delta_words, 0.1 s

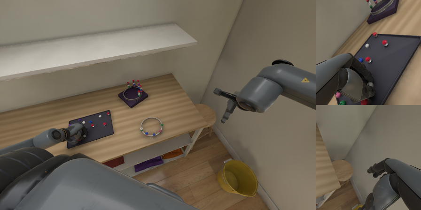R 306 427 309, 0 100 0, 61 0 79, 96, tips 17 -13 122, 29 106 123, 6 107 125, -18 107 121. L -452 699 319, -1 100 -1, -3 -1 -100, 8, tips 16 -34 124, 25 -59 125, 6 -58 125, -13 -41 60. Camera 1500, 0 78 63, 100 0 0

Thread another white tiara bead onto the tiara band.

R right 0 L down 1 near 1 tipaway 0 close 8t501492498i500504499m500503499r500500500
